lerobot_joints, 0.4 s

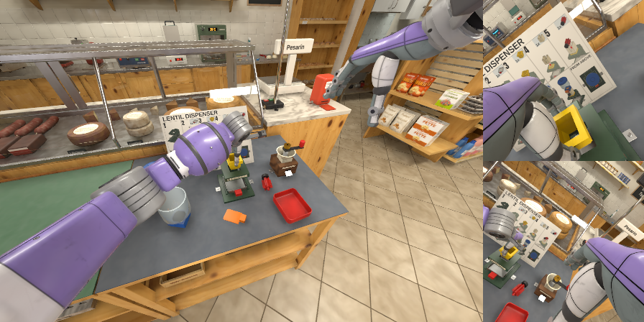R joints 98 59 -40 116 -100 95 -149, 457 -221 464, 8 4 -100, 94 32 9, 96, tips 15 -12 123, 21 106 124, 4 106 125, -13 107 122. L joints 80 8 -61 67 22 -84 64, 634 30 174, -1 0 -100, -96 -29 1, 53, tips 15 -13 124, 24 -80 126, 6 -81 125, -11 -43 56. Torso joints 495. Base. Head 0 41. Camera 134 0 596, 75 0 -66, 0 -100 0
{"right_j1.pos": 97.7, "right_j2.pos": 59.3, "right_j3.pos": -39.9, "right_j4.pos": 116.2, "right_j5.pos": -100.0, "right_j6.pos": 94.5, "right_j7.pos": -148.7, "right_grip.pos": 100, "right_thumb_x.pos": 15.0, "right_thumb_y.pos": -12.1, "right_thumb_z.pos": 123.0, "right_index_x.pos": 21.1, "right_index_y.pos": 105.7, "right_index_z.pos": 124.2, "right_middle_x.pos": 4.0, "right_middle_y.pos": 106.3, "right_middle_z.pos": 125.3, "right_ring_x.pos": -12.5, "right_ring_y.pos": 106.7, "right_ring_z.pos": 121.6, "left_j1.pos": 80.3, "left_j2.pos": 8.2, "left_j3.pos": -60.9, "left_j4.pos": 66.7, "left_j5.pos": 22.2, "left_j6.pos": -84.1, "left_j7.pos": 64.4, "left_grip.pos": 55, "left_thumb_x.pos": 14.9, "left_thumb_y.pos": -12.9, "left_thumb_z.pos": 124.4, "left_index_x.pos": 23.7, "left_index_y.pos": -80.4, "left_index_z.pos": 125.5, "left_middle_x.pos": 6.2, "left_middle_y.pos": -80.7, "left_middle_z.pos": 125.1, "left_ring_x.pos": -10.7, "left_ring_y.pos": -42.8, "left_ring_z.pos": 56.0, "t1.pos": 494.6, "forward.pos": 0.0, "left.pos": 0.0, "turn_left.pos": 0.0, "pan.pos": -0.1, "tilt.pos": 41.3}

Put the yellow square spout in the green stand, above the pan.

{"right_j1.pos": 97.6, "right_j2.pos": 59.3, "right_j3.pos": -39.9, "right_j4.pos": 116.2, "right_j5.pos": -100.0, "right_j6.pos": 94.5, "right_j7.pos": -148.8, "right_grip.pos": 100, "right_thumb_x.pos": 14.9, "right_thumb_y.pos": -12.0, "right_thumb_z.pos": 123.1, "right_index_x.pos": 21.1, "right_index_y.pos": 105.6, "right_index_z.pos": 124.3, "right_middle_x.pos": 3.9, "right_middle_y.pos": 106.3, "right_middle_z.pos": 125.3, "right_ring_x.pos": -12.6, "right_ring_y.pos": 106.7, "right_ring_z.pos": 121.6, "left_j1.pos": 78.4, "left_j2.pos": 7.9, "left_j3.pos": -61.2, "left_j4.pos": 64.8, "left_j5.pos": 21.0, "left_j6.pos": -80.9, "left_j7.pos": 64.8, "left_grip.pos": 39, "left_thumb_x.pos": 16.7, "left_thumb_y.pos": -34.8, "left_thumb_z.pos": 121.3, "left_index_x.pos": 22.8, "left_index_y.pos": -69.2, "left_index_z.pos": 124.4, "left_middle_x.pos": 6.0, "left_middle_y.pos": -70.5, "left_middle_z.pos": 123.2, "left_ring_x.pos": -10.8, "left_ring_y.pos": -42.8, "left_ring_z.pos": 55.9, "t1.pos": 494.6, "forward.pos": 0.1, "left.pos": 0.0, "turn_left.pos": 0.0, "pan.pos": -0.1, "tilt.pos": 41.2}
